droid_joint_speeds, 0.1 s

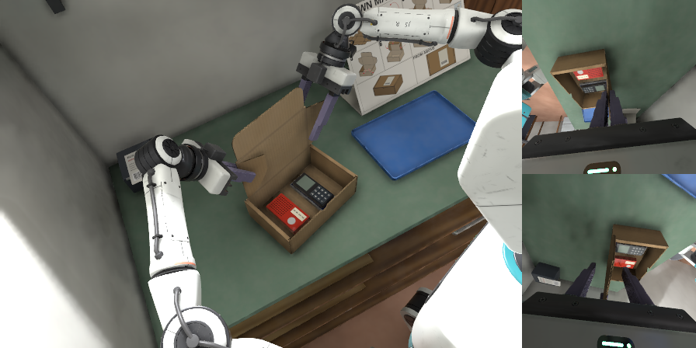R joints 108 30 -102 64 -45 75 -59, 580 -82 166, 1 58 -82, -100 2 1, 63. L joints 103 31 -93 61 129 -82 119, 580 105 167, -2 -57 -82, 100 -3 0, 6. Torso joints 295. Base. Camera 146 326 833, 50 -30 -81, -67 -72 -15

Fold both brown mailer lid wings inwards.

[0.00, 0.00, 0.00, 0.00, 0.00, 0.00, 0.00, 0.47, 0.00, 0.00, 0.00, 0.00, 0.00, 0.00, 0.00, 0.98, 0.000, 0.000, 0.000, 0.00]
